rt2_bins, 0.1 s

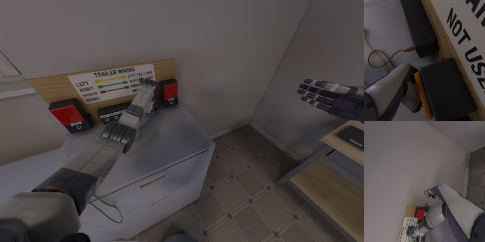R 485 -321 396, 48 87 13, 84 -41 -35, 96, tips 15 -12 123, 21 106 124, 4 106 125, -13 107 122, -28 104 102. L 768 281 41, 57 -19 -80, 51 -68 53, 0, tips 14 -36 106, 18 -57 108, 7 -45 63, -10 -43 56, -21 -42 51. Base. Head 6 43. Camera 132 8 550, 73 8 -68, 11 -99 0

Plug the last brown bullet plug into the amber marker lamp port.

0 128 128 128 128 128 128 0 128 128 128 128 128 128 128 128 128 128 128 128 128 128 128 126 127 128 128 128 129 255 128 128 128 128 128 128 128 128 128 128 128 128 128 128 128 128 128 128 128 128
